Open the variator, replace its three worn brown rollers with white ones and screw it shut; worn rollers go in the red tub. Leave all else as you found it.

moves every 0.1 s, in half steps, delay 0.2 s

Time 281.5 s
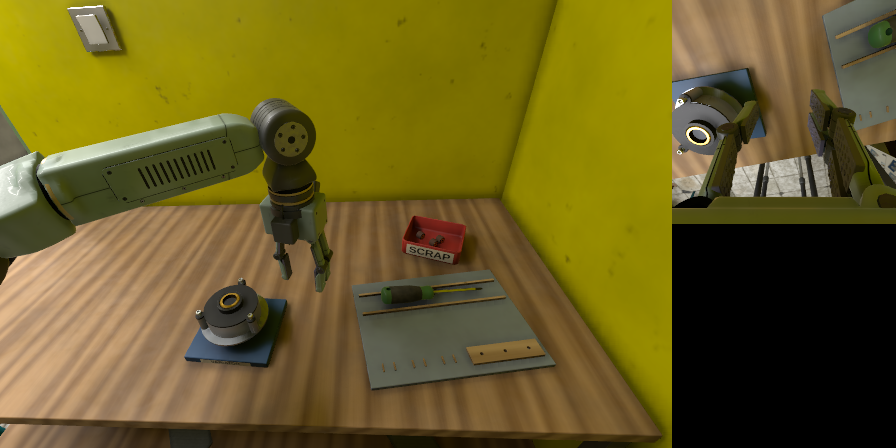C537 R485598350499600500599501487054e408545306

R572508512502408500500e560500526
R574508512500406500500e564504527
R572510512500406500500e564512527
R572512512502406500500e566506521
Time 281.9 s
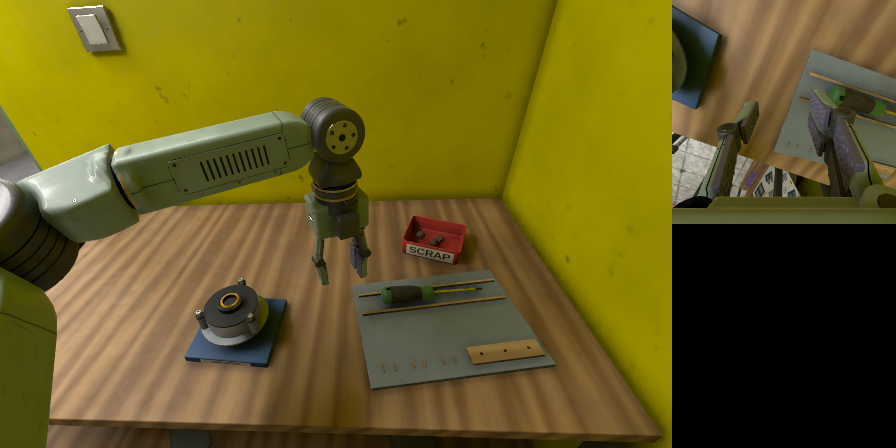C537 R500599353500600500584500554054e422546313

R570514513502408500500
R572512512502408500500
R560512510500422498500
R547512508500438498500
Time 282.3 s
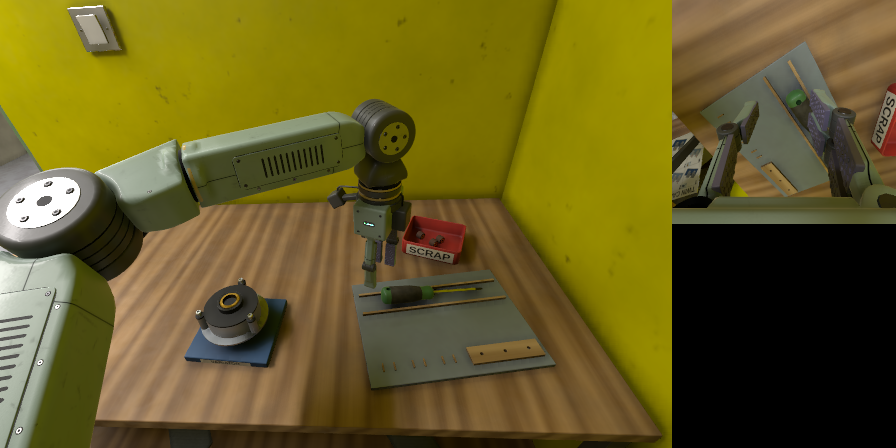C537 R518602356499600500521500598054e437546316

R529520506502462500500
R512524502502486500500
R502518500
hold
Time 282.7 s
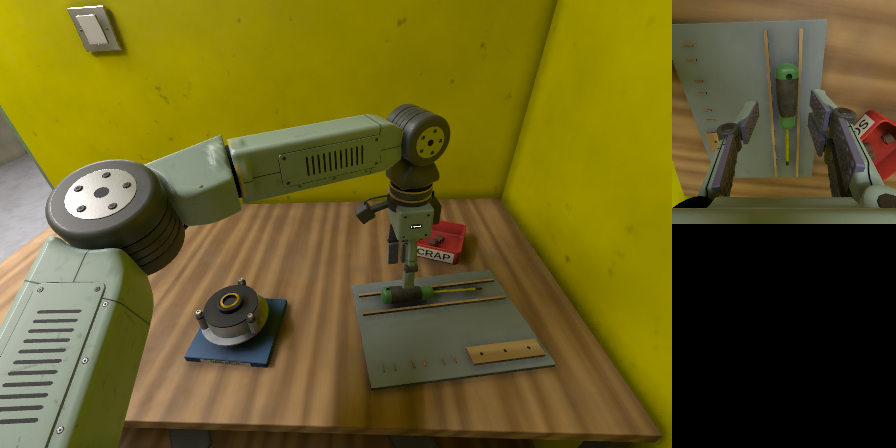C537 R525606357500600500491500600054e444546317

hold
hold
R501514504
R501530506
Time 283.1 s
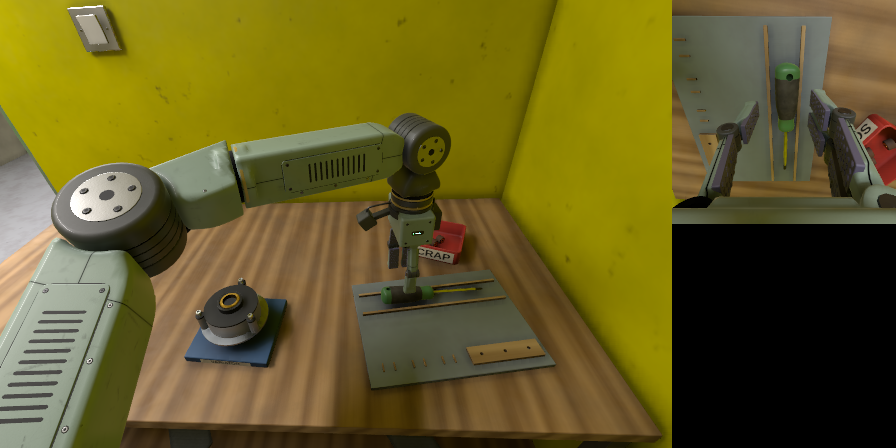C537 R525607357500600500491500600054e444547317

R501542504
R500544502
R500538502
R500528500
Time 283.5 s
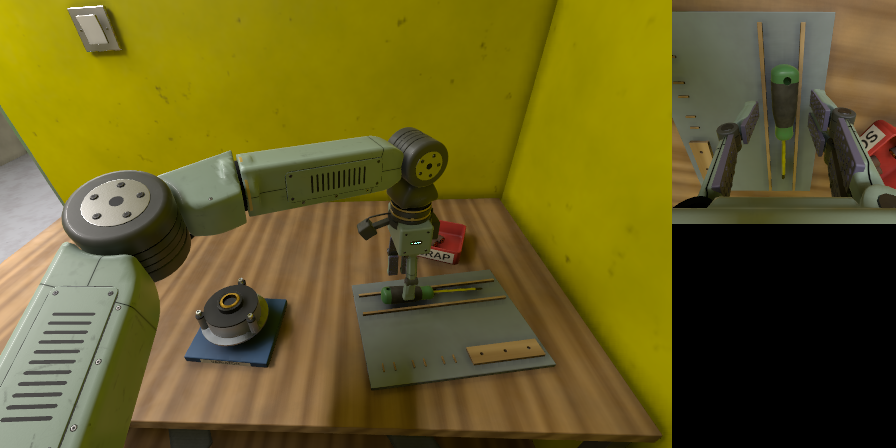C537 R525615358500600500491500600054e444550319

R500524500
R500518500
R500510500
hold
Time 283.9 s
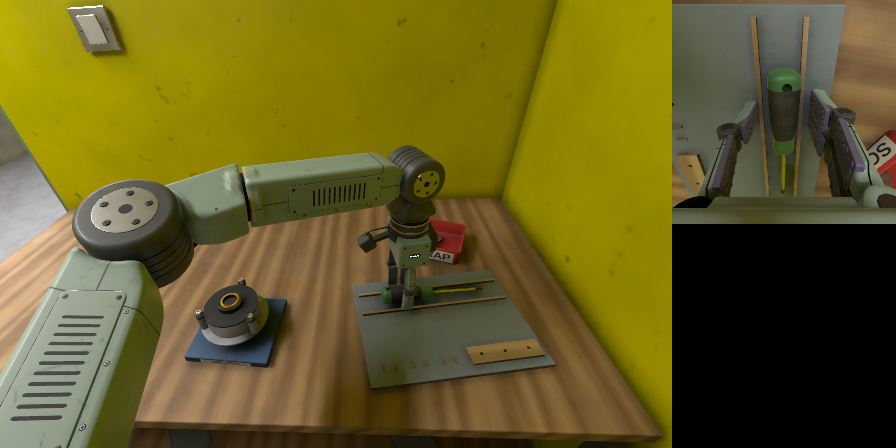C537 R525621358500600500491500600054e444553319

hold
R500500500500500500464
hold
hold
hold
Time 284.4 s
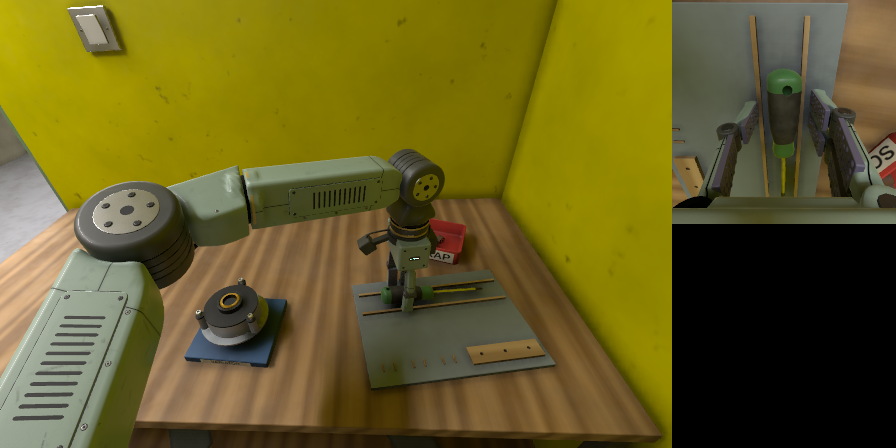C537 R525621358500600500491500600047e444553320

hold
hold
hold
hold
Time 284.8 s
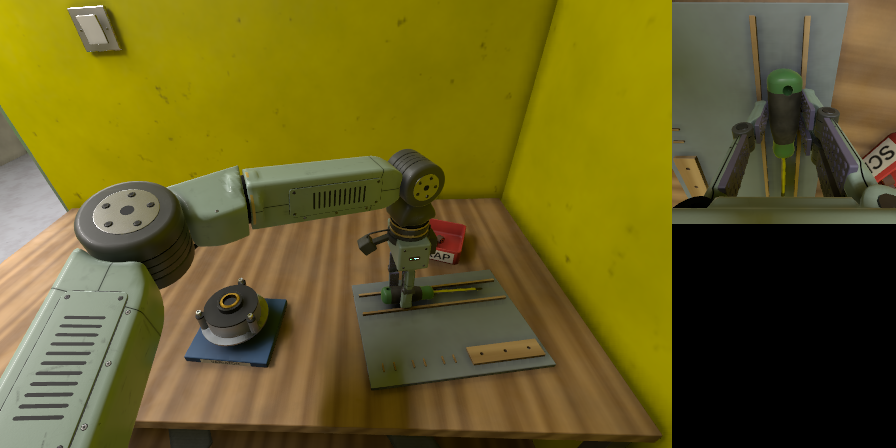C537 R525621358500600500491500600033e444553320

hold
hold
hold
hold
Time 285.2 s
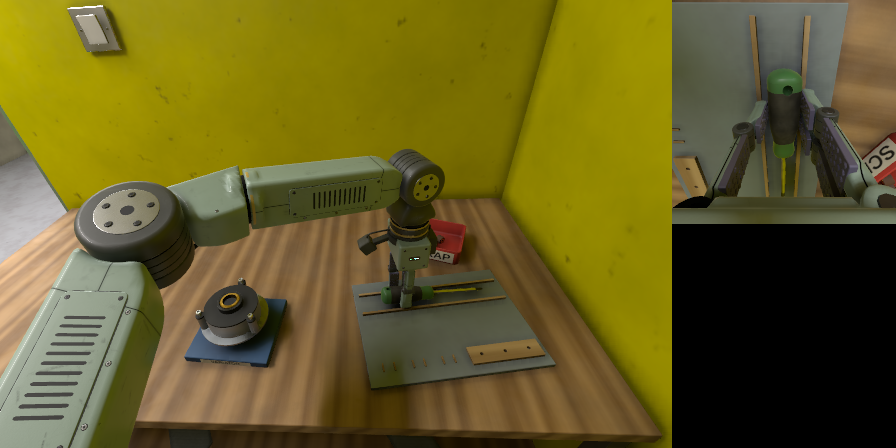C537 R525621358500600500491500600032e444553320

R498480500
R496460503500502500500
R481452507500506500500
R459454512500510500500
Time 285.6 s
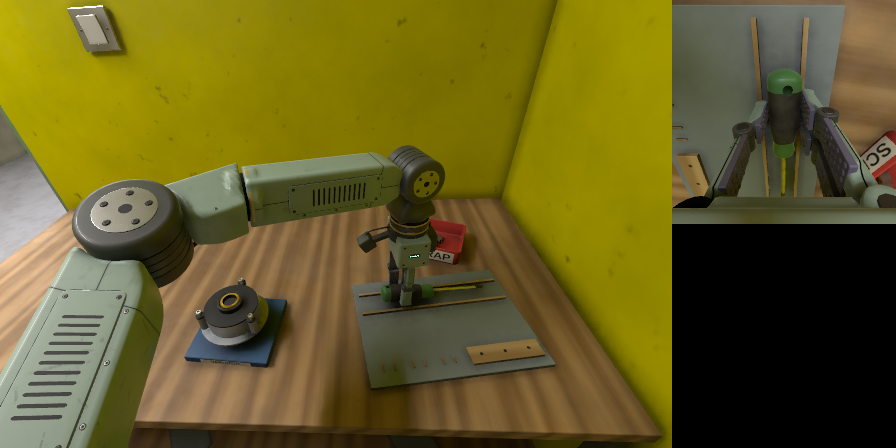C537 R525617358500600500491500600032e443551319

R426454522500518500500
R399450530500524500500
R384450534500528500500e418490479
R380452537500530502500
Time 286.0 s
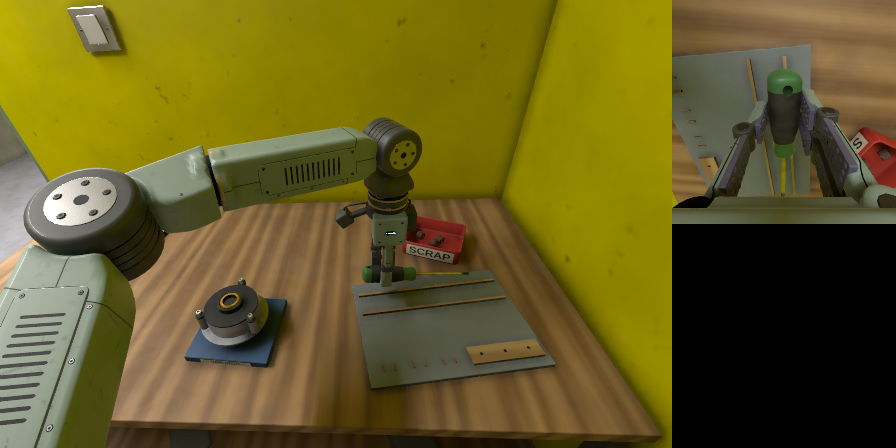C537 R507605363500600501506499600032e432546316

R374458540500532502500
R376462537500530502500
R372466540502530502500
R370470540503532504500
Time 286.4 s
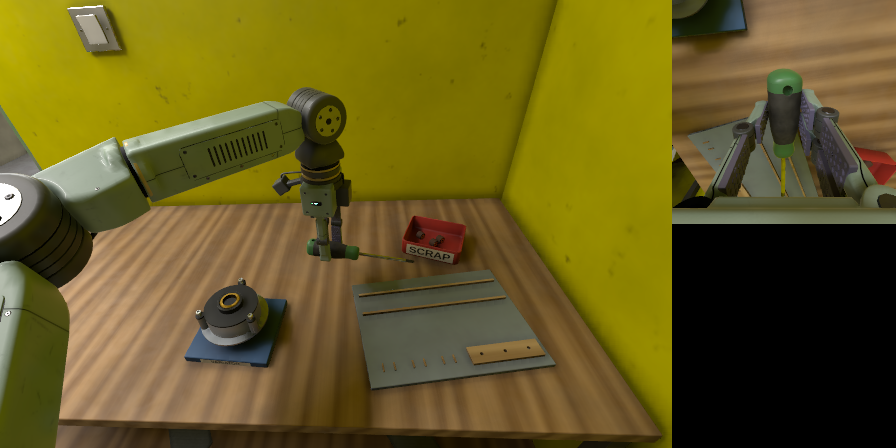C537 R480596372500600501529499596032e416545310

R370476540501532504500
R370480540500532502500
R370484540500532502500
R370490540500532502500
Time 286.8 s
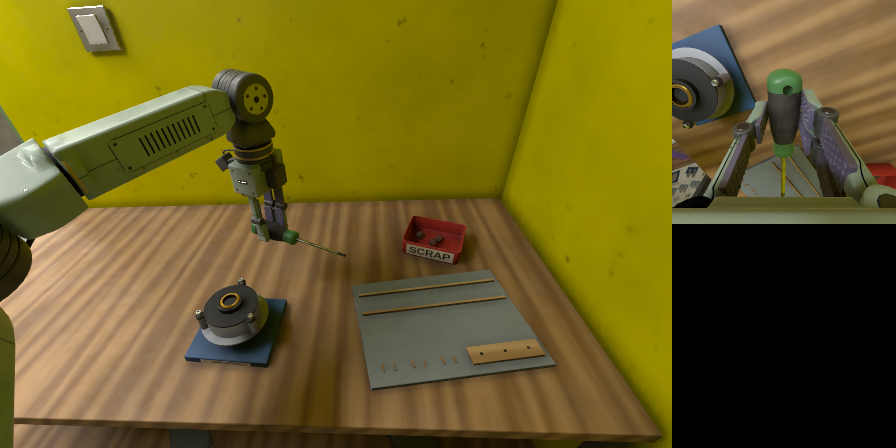C537 R452591380499600502552499586032e405545305

R370496540503534504500
R370502538503534504500
R382506536501530504500
R397508532500526502500
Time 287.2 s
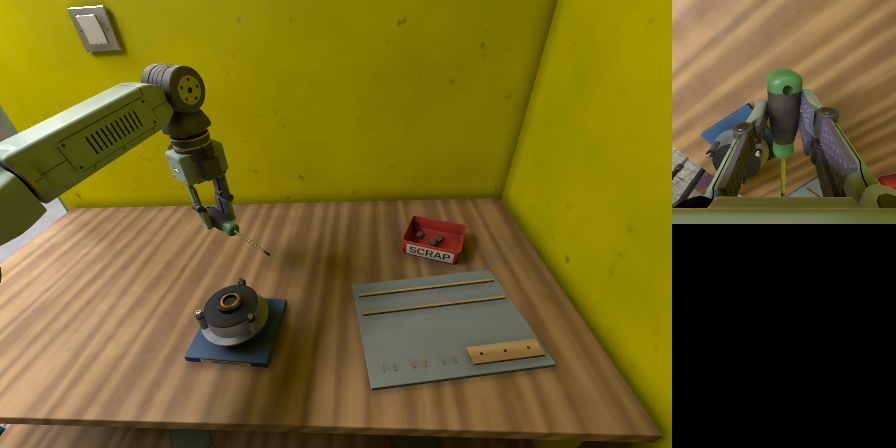C537 R427590388498600503569499572032e400548302

R429512524502518502500
R459516514502510502500
R483512506
R496504503500502502500
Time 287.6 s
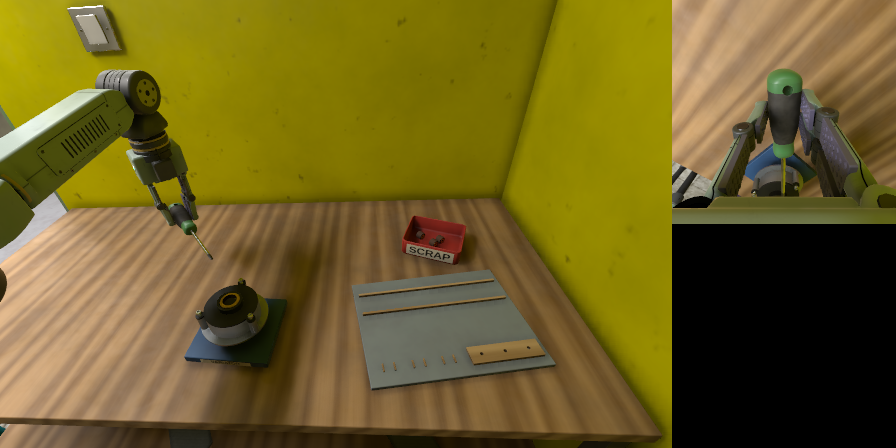C537 R409593393498600504579500562032e399551303

hold
hold
hold
hold
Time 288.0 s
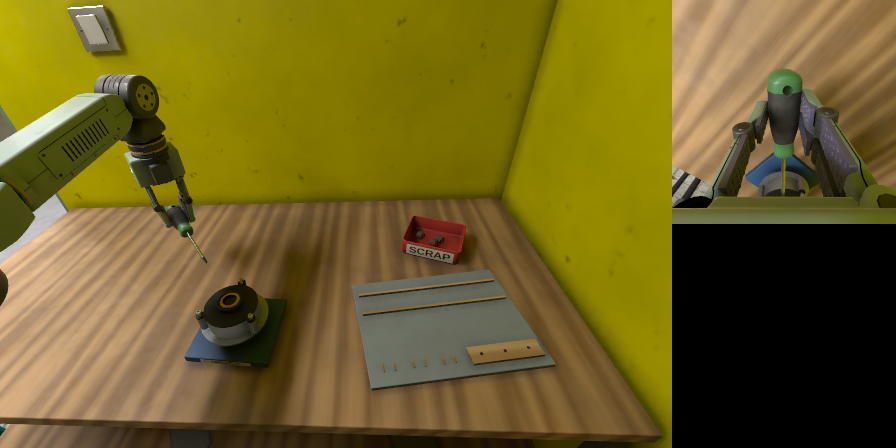C537 R409593393497600504579500561032e399551303

R507500493505500503507
R512502484514500510500
R517502475520500515500
R522504471525500519500
R526506468527500520500e457482449
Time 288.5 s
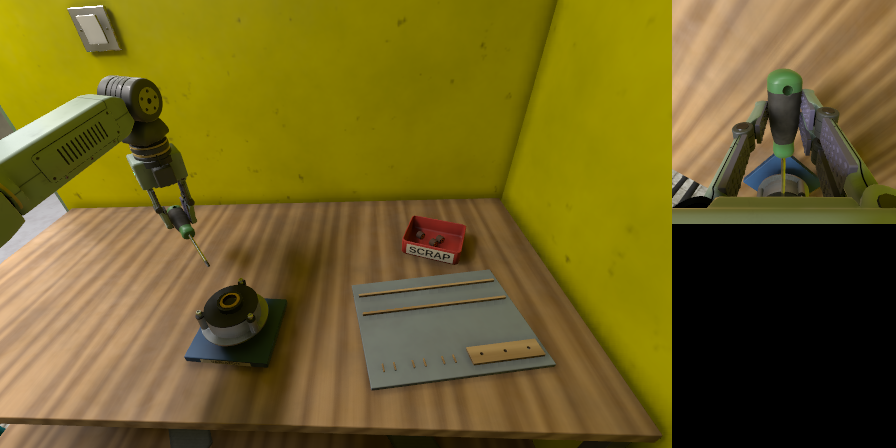C537 R412594390490599513579500561033e393548297

R526506468525500519500e464496461
R520506473518500514500e474506473
R515504480511500509500e484510486
R512506486
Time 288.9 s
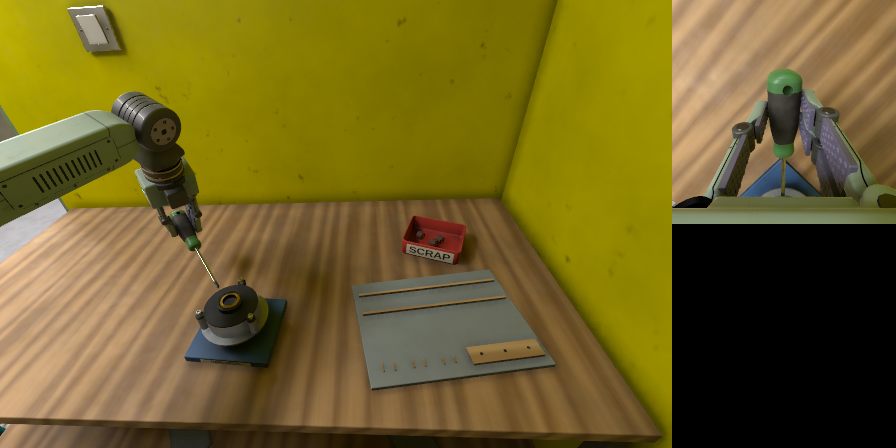C537 R416595384477593530579500561033e385547288

R511506488
R509498489
R509484489495500497500
R510478486493502495500
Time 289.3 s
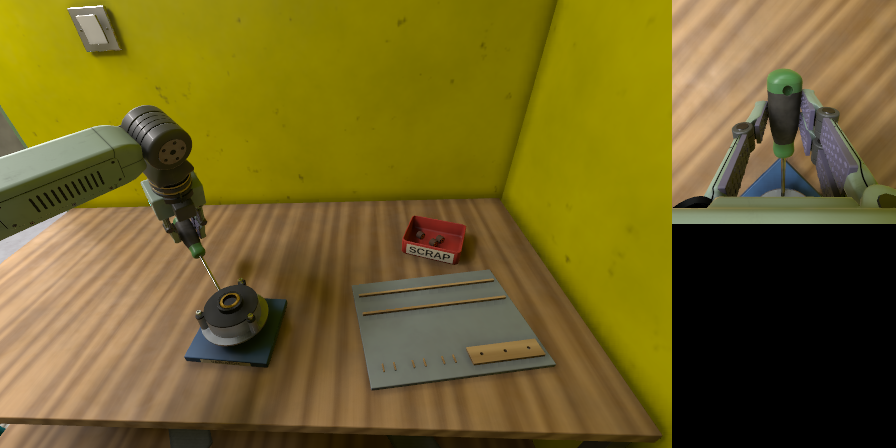C537 R419596382474591533579500562033e383547287

R512478486491500493500
R512478486491500493500
R514478486491500493500
R516476482491500495500
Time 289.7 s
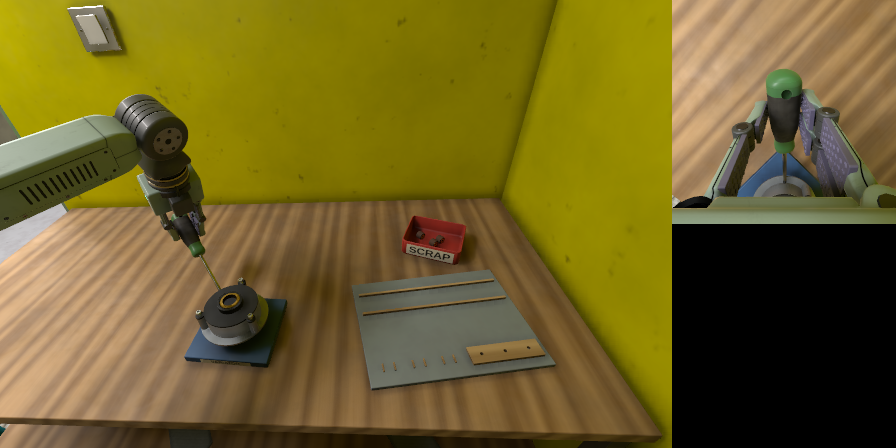C537 R420591379478593529579500561033e384545286

R516476482493500495500
R518478481493500493500
R515480480491500493500
R517482479491500493500
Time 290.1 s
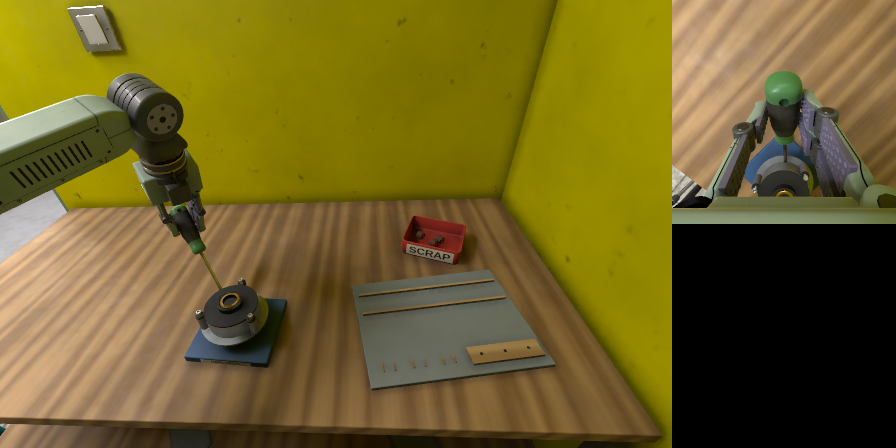C537 R423586375481595525579500561032e385543286

R517482477491500493500
R517484475489500493500
R519486475489500493500
R519486477491500493500
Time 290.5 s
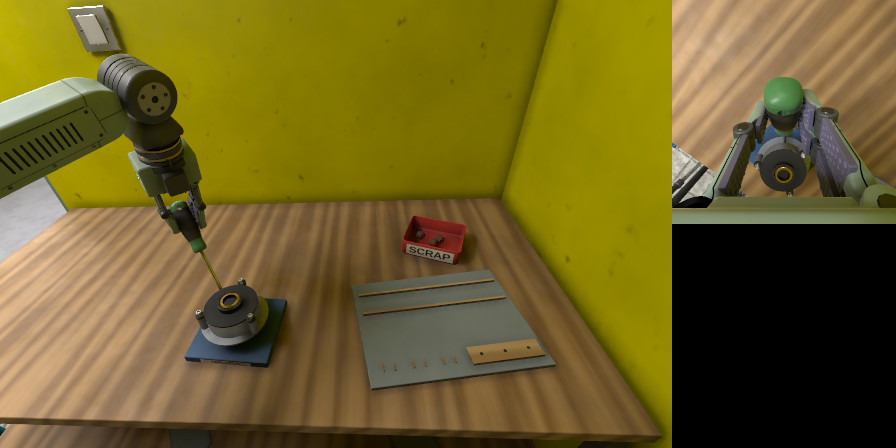C537 R427581370486597518579500561032e386542286

R519488477491500493500
R519490477491500493500
R519492475491500493500
R519494475491500493500
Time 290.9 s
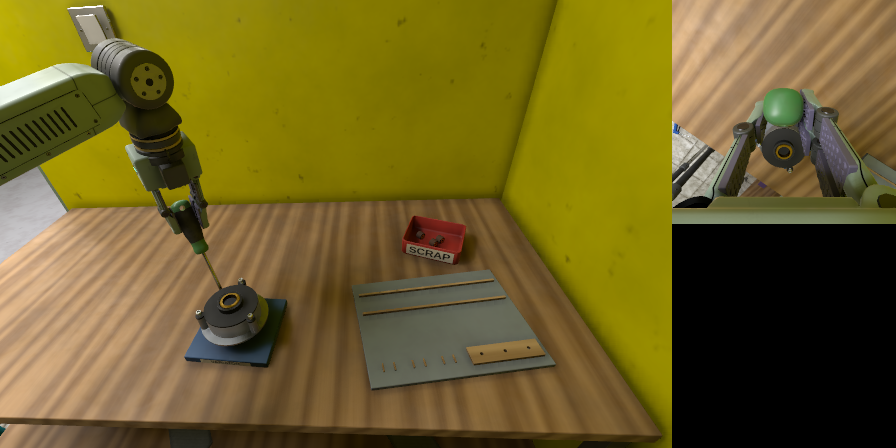C537 R431578365491599512579500561032e387540286

R517496477491500493500
R517496477491500495500
R517498477491500495500
R517498477493500495500
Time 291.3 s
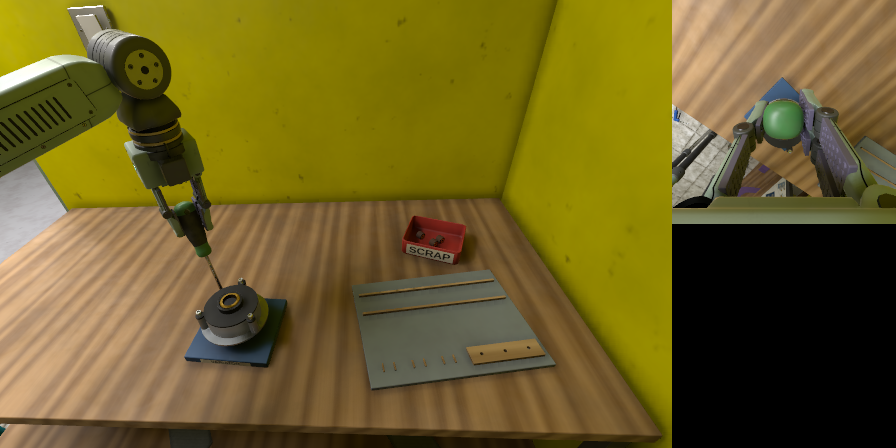C537 R434577361495600507579500561032e387540286

R515500480493500495500
R514500482493500495500
R514502482493500495500
R509500489495500497500
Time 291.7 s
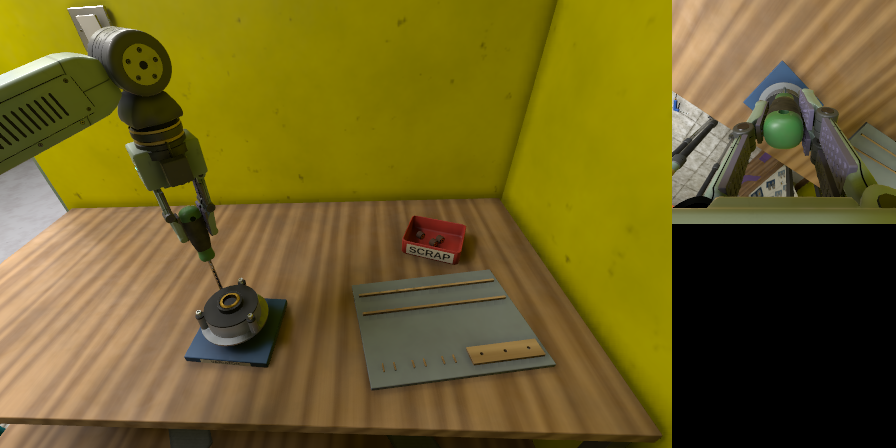C537 R438576356498600503579500561032e386540286

hold
R500500500
hold
R500500500500500500490
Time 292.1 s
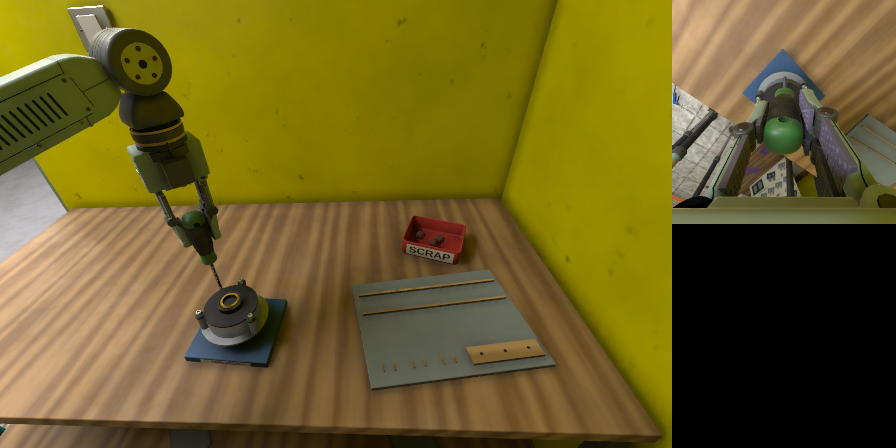C537 R439576354500600500579500561032e386541286

hold
hold
hold
hold
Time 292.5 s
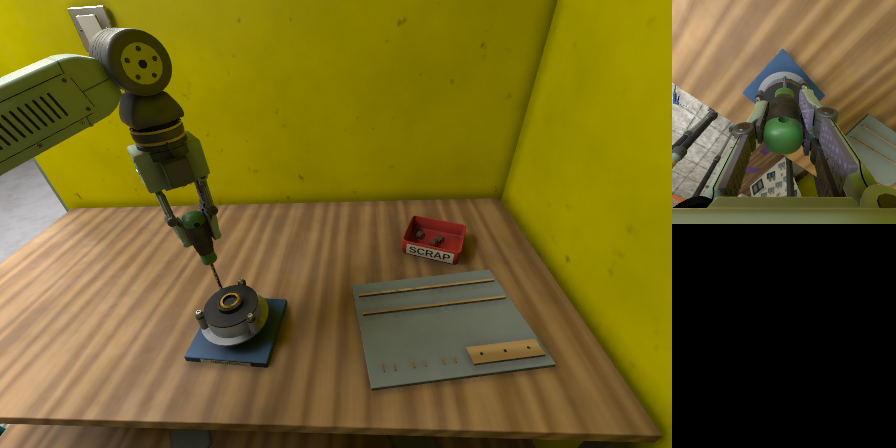C537 R439576354500600500579500561031e386541286

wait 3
R500502500
R500506500
R500510500
R500500500
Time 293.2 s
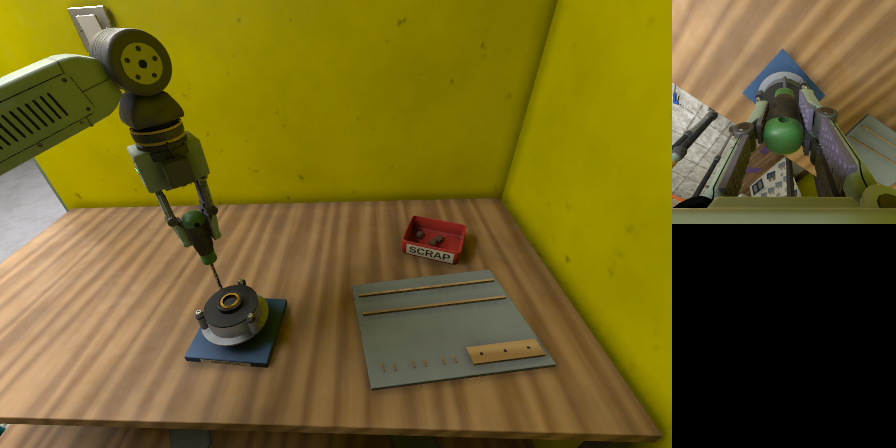C537 R439576354500600500579500561031e386541286

hold
hold
R500500500
hold
